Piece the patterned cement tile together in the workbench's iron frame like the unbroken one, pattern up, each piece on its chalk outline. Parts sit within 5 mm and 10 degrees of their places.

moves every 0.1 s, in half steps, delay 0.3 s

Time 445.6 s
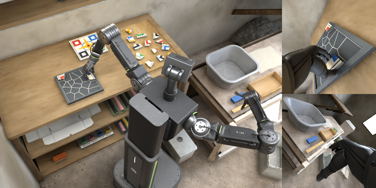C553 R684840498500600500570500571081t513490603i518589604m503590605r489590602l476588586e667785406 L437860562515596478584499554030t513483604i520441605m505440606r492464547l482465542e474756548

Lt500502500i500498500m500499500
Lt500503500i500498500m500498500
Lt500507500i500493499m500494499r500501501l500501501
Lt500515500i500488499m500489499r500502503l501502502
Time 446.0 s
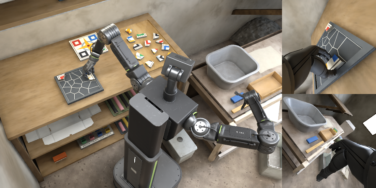C553 R684840498500600500570500571081t513490603i518589604m503590605r489590602l476588586e667785406 L436860562515596478584499554033t513483604i521439606m505438606r492464547l482465542e474756548

Lt500523499i500485499m500486499r500501505l500501503
Lt501527498i499483500m500484500r500501504l501501505
Lt501517499i499490501m500488500l500501504
Lt500503500i499494500r500500502l500500503
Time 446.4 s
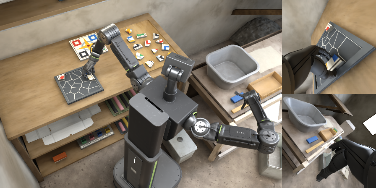C553 R684840498500600500570500571081t513490603i518589604m503590605r489590602l476588586e667785406 L437860562515596477584499554043t512488604i521432605m505432606r492465548l482466543e474756548

Lt500495502r500500502l500500501
Li500499500l500500501
Lr500500502l500500501
L499498497
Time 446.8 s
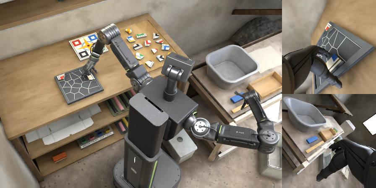C553 R684840498500600500570500571081t513490603i518589604m503590605r489590602l476588586e667785406 L437861562515596477584500554081t513512603i520416606m506416605r492466552l482467548e474756548

L499494497r500500502
L499486497r500500501l501500501
L500478500
L502472501500502500500e515482496
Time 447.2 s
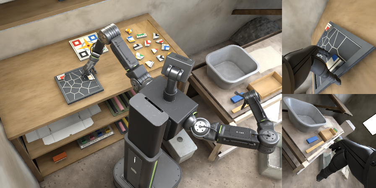C553 R684840498500600500570500571081t513490603i518589604m503590605r489590602l476588586e667785406 L437861562515596477584500554079t513507604i520415606m506415605r492466555l482467549e474756548

L507468505500506500500e518478494
L519470517500514500500
L533472534502524501500
L554478551504540502500
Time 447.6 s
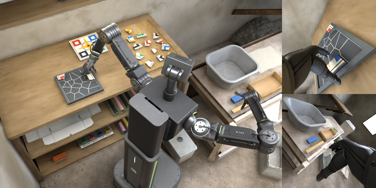C553 R684840498500600500570500571081t513490603i518589604m503590605r489590602l476588586e667785406 L437857562515596477584500554079t513507604i520415606m506415605r492466555l482467550e475754547

L574484566506554502500
L595490578506566502500
L611496582506574501500
L619500582507578499500e515492504
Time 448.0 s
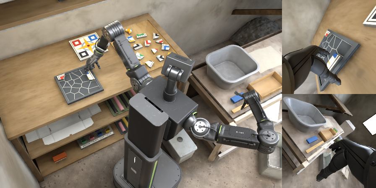C553 R684840498500600500570500571081t513490603i518589604m503590605r489590602l476588586e667785406 L444852569510597476593500538079t513507604i520415606m506415605r492466555l482467550e480750547

L624500575508580497500e485506496
L629500570509580495500e466518494
L631498565509580495500e479518504
L636498558509578495500e498516514
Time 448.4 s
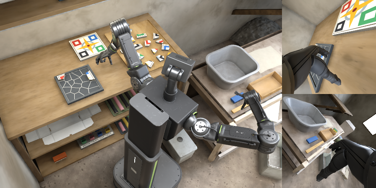C553 R684840498500600500570500571081t513490603i518589604m503590605r489590602l476588586e667785406 L463852584498597477600501492079t513507604i520415606m506415605r492466555l482467550e487747550

L640498549507580494500e513512521
L641500541508580492500e517512522
L643500533506580492500e516514524
L644500525504580491500e516516524
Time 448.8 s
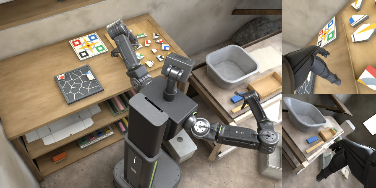C553 R684840498500600500570500571081t513490603i518589604m503590605r489590602l476588586e667785406 L487852597490598485584500445079t513507604i520415606m506415605r492466555l482467550e484749550

L644500518504580491500e518518525
L646500510504580491500e519518526
L646498504502580490500e523518527
L645498497500580489500e528518527
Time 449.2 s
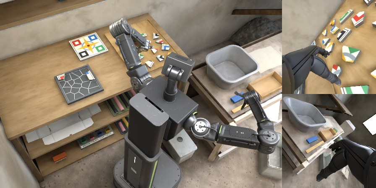C553 R684840498500600500570500571081t513490603i518589604m503590605r489590602l476588586e667785406 L513852603488599493547499412079t513507604i520415606m506415605r492466555l482467550e488751555

L644498490500580489500e532516527
L642500483500580489500e539514525
L641496476498580490500
L641486467498580490500e541510520
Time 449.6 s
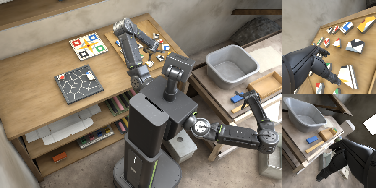C553 R684840498500600500570500571081t513490603i518589604m503590605r489590602l476588586e667785406 L539852604491600499499499400079t513507604i520415606m506415605r492466555l482467550e492754559

L638472461495578491500e536510518
L626458460495572491500e524510515
L608448461497564492500e519508511
L584450466497552492500e512506507
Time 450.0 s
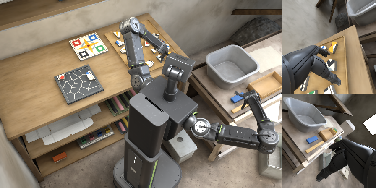C553 R684840498500600500570500571081t513490603i518589604m503590605r489590602l476588586e667785406 L566851600495600501451499413079t513507604i520415606m505415605r492466555l482467550e501756564

L559460473498538495500e508506506
L532476486498522495500
L514488493
hold
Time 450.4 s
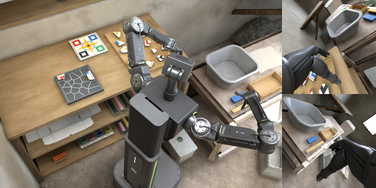C553 R684840498500600500570500571081t513490603i518589604m503590605r489590602l476588586e667785406 L585843593499600500422499437079t513507604i520415606m505415605r492466555l482467550e505756565

hold
hold
hold
hold
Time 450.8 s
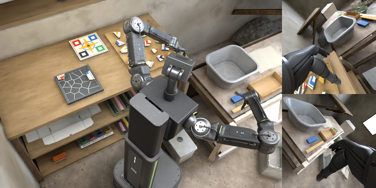C553 R684840498500600500570500571081t513490603i518589604m503590605r489590602l476588586e667785406 L588840592500600499418500442079t513507604i520415606m505415605r492466555l482467550e506757566

L496500500
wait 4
Rr500499500
Ri501500500m501500500r500483501l501493503
Ri502500500r501456489l503469505
Rm502500500r502447464l506449489
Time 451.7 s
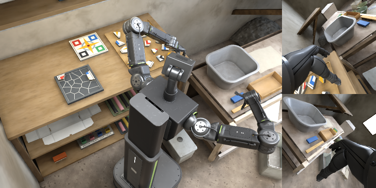C553 R684840498500600500570500571081t513490603i518589604m503590605r489590602l476588586e667785406 L587841592500600499418500442079t513507604i520415606m505415605r492466555l482467550e505757566

Rr502463455l505454465
Rr501486465l504476460
Rl501496475
Rr500500496l500501491
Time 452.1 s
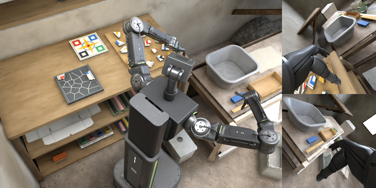C553 R684840498500600500570500571081t513490603i520589604m505590605r491539581l479545585e667785406 L587841592500600499418500442079t513507604i520415606m505415605r492466555l482467550e505757566

Rr500500499 B499500501
Rr500501499 B493495509
Rl500500499 B482487524
B471478541
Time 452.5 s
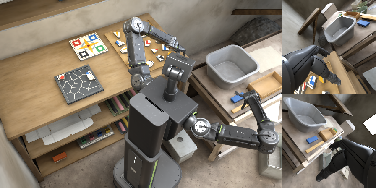C553 R684840498500600500570500571081t513489603i520589604m505590605r491533556l482533551e667785406 L587841592500600499418500442079t513507604i520415606m505415605r492466555l482467550e505757566

B462471554
B456466561
B455465563
B458468560
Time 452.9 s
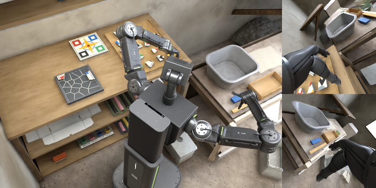C553 R678840500500600500563500577081t513489603i520589604m505590605r491534556l482533550e668785405 L573841585501600499424500435079t513507604i520415606m505415605r492466555l482467550e496757554

B464473551
B473480538
B484488522
hold
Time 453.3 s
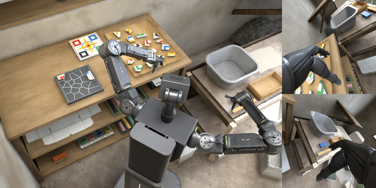C553 R665839499500600500548500588081t513489603i520589604m505590605r491534556l482533550e673785406 L546840563501600500437500422079t513507604i520415606m505415605r492466555l482467550e476757519

hold
hold
hold
hold
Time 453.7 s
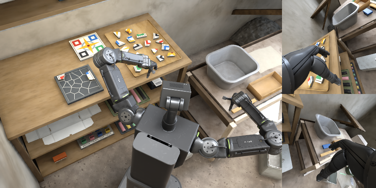C553 R661840498500600500543500590081t513489603i520589604m505590605r491534556l482533550e675785406 L539840556501600500442500419079t513507604i520415606m505415605r492466555l482467550e470757504

hold
hold
hold
hold
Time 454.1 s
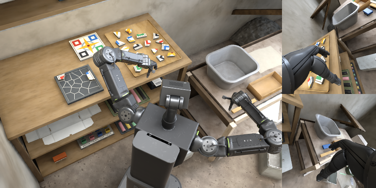C553 R661840498500600500543500590081t513489603i520589604m505590605r491534556l482533550e675785406 L539840556501600500442500419079t513507604i520415606m505415605r492466555l482467550e470757505

hold
hold
B500500501
B501500506
B503499513
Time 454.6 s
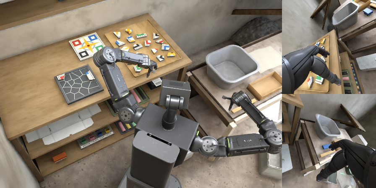C553 R661840499500600500543500590081t513489603i520589604m505590605r491534556l482533550e675785406 L539841556501600500442500419079t513507604i520415606m505415605r492466555l482467550e470757505

B505498520
B506498526
B508498533
B509498540
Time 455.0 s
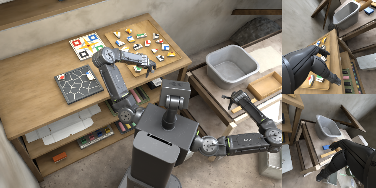C553 R660840501500600500541500591081t513489603i520589604m505590605r491534556l482533550e675785409 L537840556501600500443500418079t513507604i520415606m505415605r492466555l482467550e469757503

B511497546
B512497551
B513497556
B514496562
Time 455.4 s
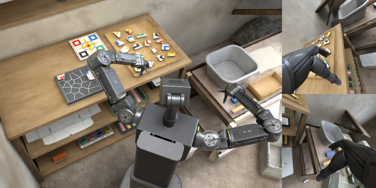C553 R653840515500600500532500595081t513489603i520589604m505590605r491534556l482533550e677785424 L525841558501600500451500413079t513507604i520415606m505415605r492466555l482467550e462757498

B516496567
B517496570
B517496573
B518496577
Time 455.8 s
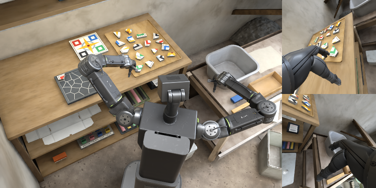C553 R637840536500600500515500599081t513489603i520589604m505590605r491534556l482533550e677785451 L504841557501600500467500406079t513507604i520415606m505415605r492466555l482467550e452757488

B518496580
B519495581
B519495582
B520496583
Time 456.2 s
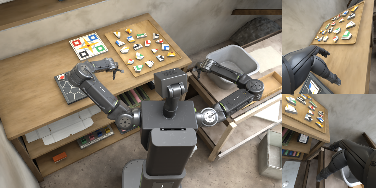C553 R611840560500600500493500600081t513489603i520589604m505590605r491534556l482533550e669785486 L477841551501600500489500401079t513507604i520415606m505415605r492466555l482467550e442757471

B520496584
B519495583
B519495582
B519496580
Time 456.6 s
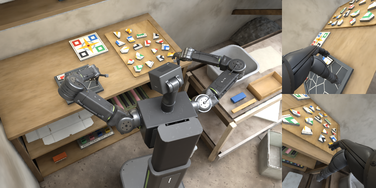C553 R577840579500600500468500595081t513489603i520589604m505590605r491534556l482533550e651785522 L449840536501600500514500401079t513507604i520415606m505415605r492466555l482467550e435757451

B518496577
B517496574
B516496572
B516496568
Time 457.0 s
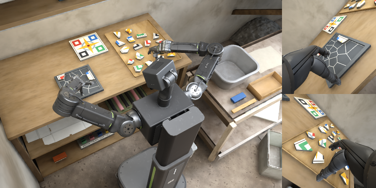C553 R538840589500600500445500584081t513489603i520589604m505590605r491534556l482533550e624785552 L425840515501600500539500408079t513507604i520415606m505415605r492466555l482467550e433757429

B515496563
B514497558
B512497553
B511497547
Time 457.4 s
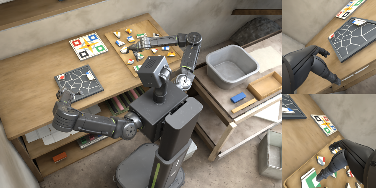C553 R504840589500600500428500570081t513489603i520589604m505590605r491534556l482533550e596785572 L410841492501600501558500418079t513507604i520415606m505415605r492466555l482467550e436757410

B509497541
B508498535
B506498529
B505498522
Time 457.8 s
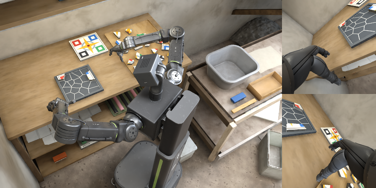C553 R478840585500600500418500557081t513489603i520589604m505590605r491534556l482533550e572785583 L401841474501600501571500429079t513507604i520415606m505415605r492466555l482467550e441757397

B504499515
B502500507
hold
hold
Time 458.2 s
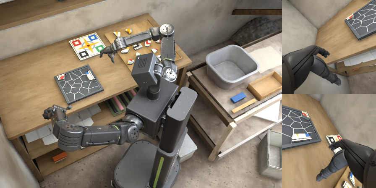C553 R465840580500600500413500549081t513489603i520589604m505590605r491534556l482533550e558785587 L398841463501600501577500436079t513507604i520415606m505415605r492466555l482467550e445757390

hold
hold
hold
R513502521500504500500t500503501i500496501m500497500
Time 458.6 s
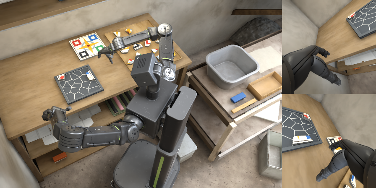C553 R463840579500600500412500548081t513489603i520589604m505590605r491534556l482533550e556785588 L398841461500600501578500437079t513507604i520415606m505415605r492466555l482467550e446757389

R528506547500510500500t500505501i500495501m500498500
R547510583500516500500t500519504i500488503m500490501r500500498l500500498
R560514608500520500500t500502500i500499500m500497500r500499500l501500500
R569518623500522500500r500500501l500500501
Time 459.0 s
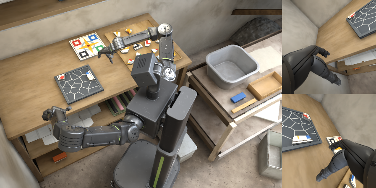C553 R463840580500600500413500549081t513490603i520588605m505589605r491534556l482533550e557785588 L398841461501600501578500437079t513507604i520415606m505415605r492466555l482467550e446757389

R572518627502524501500r500500501l500500501
R572518627502524501500
R572518627503524499500t500499500e534512491
R569518628501524498500
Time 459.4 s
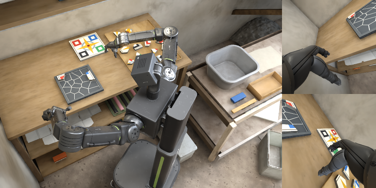C553 R472842598500600499419500558073t513497605i520583606m505584606r491533555l482533550e567790587 L398841461500600501578500437079t513507604i520415606m505415605r492466555l482467550e446757389

R569518628501526498500
R569522628502526501500
R570528626502524501500
R565534617503522499500
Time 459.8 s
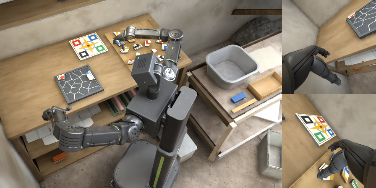C553 R485846622500600499428501570078t513494604i520584605m505585605r491534556l482533550e575794586 L398841461500600501578500437079t513507604i520415606m505415605r492466555l482467550e446757389

R556536602503520499500
R542530579503516499500
R530522556502512501500
R517512531
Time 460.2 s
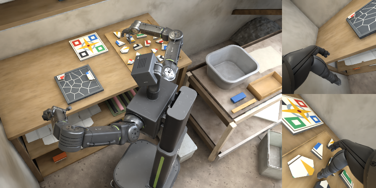C553 R497851645500600499439501580078t513494604i520584605m505585605r491534556l482533550e574795586 L398841461500600501578500437079t513507604i520415606m505415605r492466555l482467550e446757389

hold
hold
R499498497503500499500
hold
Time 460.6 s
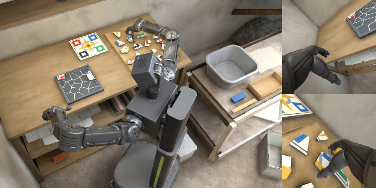C553 R503856657500600499446501584078t513494604i520584605m505585605r491534556l482533550e570796587 L398841461500600501578500437079t513507604i520415606m505415605r492466555l482467550e446757389

hold
R502508496t500503500i500497500m500497500
R502520496t500505500i500494500m500495500
R502526496t500505500m500495500
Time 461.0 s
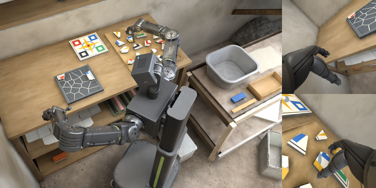C553 R504857657500600500446500584078t513494604i520584605m505585605r491534556l482533550e570796587 L398841461500600501578500437079t513507604i520415606m505415605r492466555l482467550e446757389

R499524497t500505500i500495500m500495500
R499516497t500505500i500495500m500495500
R501510498t499505500i500495500m500495500
Rt500505500i500495500m500495500
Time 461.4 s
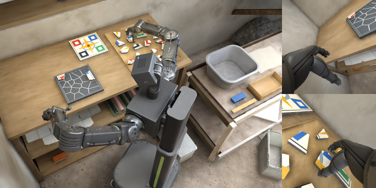C553 R504860657500600500446500584069t513499605i520579605m505580605r491534556l482533550e569796588 L398841461500600501578500437079t513507604i520415606m505415605r492466555l482467550e446757389

Rt499500500i500495500m500495500
Ri500495500m500501500
Rt500505500i500499500m500499500
Rt501513500i500498500m500497499r500500498l501500498
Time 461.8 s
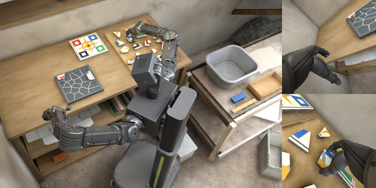C553 R503862657500600500446500584059t513503604i520574605m505576605r491534556l482533550e568797588 L398841461500600501578500437079t513507604i520415606m505415605r492466555l482467550e446757389

Rt501519499i500495500m500493499
Ri499493500m500492499r500500497
Ri499491500m500490499l501500498
Rt501516499r500500498
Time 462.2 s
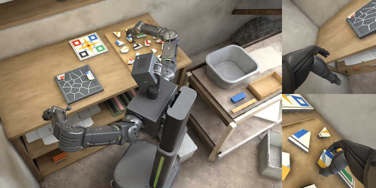C553 R503862657500600500446500584058t512503604i520572605m505575605r491534555l482533550e568797588 L398841461500600501578500437079t513507604i520415606m505415605r492466555l482467550e446757389

R502496496r500500498l500500498
R502486496r500500498l500500498
R500474496
R498462495r500500498l500500498
R495458491
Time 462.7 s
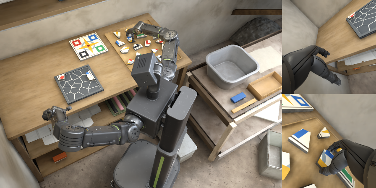C553 R504862657500600500446500584056t513505604i520572605m505575605r492534552l482533546e568797588 L398841461500600501578500437079t513507604i520415606m505415605r492466555l482467550e446757389

R485456478
R473460462500502500500r500501498l500501499
R455470437
R439478419500502500500
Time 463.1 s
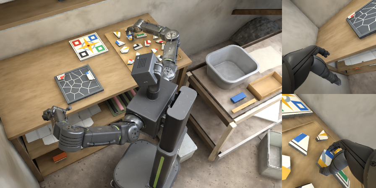C553 R503856656500600500446500584056t513505604i520572605m505575605r492533549l482533544e570796587 L398841461500600501578500437079t513507604i520415606m505415605r492466555l482467550e446757389

R423486401e481486503
R415492389499502502500
R411496383
R411496383500502500500
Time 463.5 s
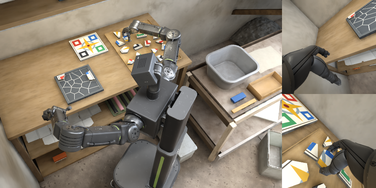C553 R494851645500600500447500585056t513505604i520572605m505575605r492534548l482534544e571795587 L398840461500600500578500437079t513507604i520415606m505415605r492466555l482467550e446757389

R411498383500502500500e431482508
R411498383498504499500e420476505
R411498383e410474501
R411496383
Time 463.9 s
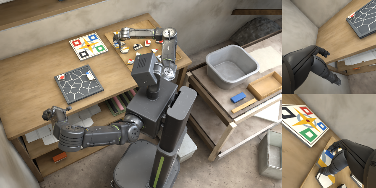C553 R478851625500600501449499586056t513505604i520572605m505575605r492534548l482534544e565793588 L398841461500600500578500437079t513507604i520415606m505415605r492466555l482467550e446757389

R411496383499502502500
R411498383
R413498384499502502500e387488475
R413500384500502500500e382482465
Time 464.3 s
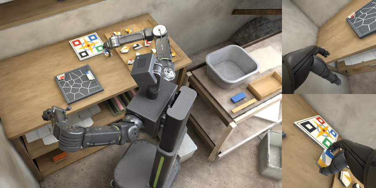C553 R462851604500600500450500587056t513505604i520572605m505575605r492534548l482534544e550788588 L398841461500600500578500437079t513507604i520415606m505415605r492466555l482467550e446757389

R411502383500502500500e375476451
R412506386500502500500e377478441
R419512394e386474431
R431514407499502502500e402488434
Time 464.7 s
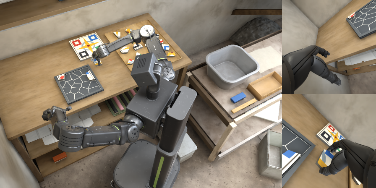C553 R445851583500600500452500588056t513505604i520572605m505575605r492534548l482534544e530786584 L398841461500600500578500437079t513507604i520415606m505415605r492466555l482467550e446757389

R446512429e427500447
R463510449e449512463
R480506472e472510479
Re487506490
